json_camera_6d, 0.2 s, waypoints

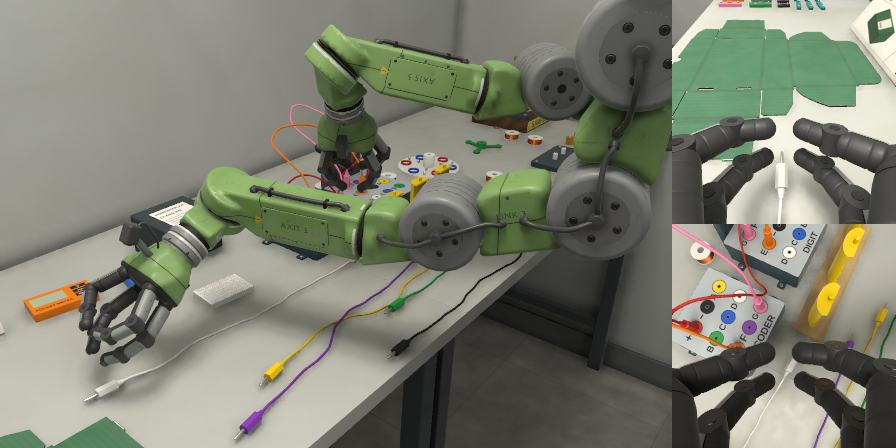R 30 -81 1092, 11 59 80, 98 9 -20, 11, tips 18 -14 131, 18 14 130, -18 16 147, -18 -16 147. L -301 148 794, -60 72 -36, -73 -30 62, 12, tips 18 14 131, 18 -14 130, -18 -16 147, -18 17 147. Base. Camera 560, 0 -90 -43
{"right": {"position": [0.030, -0.081, 1.092], "rotation": [0.189, -0.800, 0.569, 0.976, 0.090, -0.197], "gripper": 0.011, "thumb": [0.018, -0.014, 0.131], "index": [0.018, 0.014, 0.130], "middle": [-0.018, 0.016, 0.147], "ring": [-0.018, -0.016, 0.147]}, "left": {"position": [-0.301, 0.148, 0.794], "rotation": [-0.336, -0.631, -0.700, -0.726, -0.299, 0.619], "gripper": 0.012, "thumb": [0.018, 0.014, 0.131], "index": [0.018, -0.014, 0.130], "middle": [-0.018, -0.016, 0.147], "ring": [-0.018, 0.017, 0.147]}, "base": [0.000, 0.000, 0.000]}

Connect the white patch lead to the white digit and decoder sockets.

{"right": {"position": [0.030, -0.081, 1.092], "rotation": [0.189, -0.801, 0.569, 0.976, 0.090, -0.198], "gripper": 0.012, "thumb": [0.018, -0.014, 0.131], "index": [0.018, 0.014, 0.131], "middle": [-0.018, 0.016, 0.147], "ring": [-0.018, -0.016, 0.147]}, "left": {"position": [-0.288, 0.175, 0.823], "rotation": [-0.336, -0.631, -0.700, -0.726, -0.300, 0.619], "gripper": 0.013, "thumb": [0.018, 0.014, 0.130], "index": [0.018, -0.014, 0.130], "middle": [-0.018, -0.017, 0.147], "ring": [-0.018, 0.017, 0.147]}, "base": [0.000, 0.000, 0.000]}
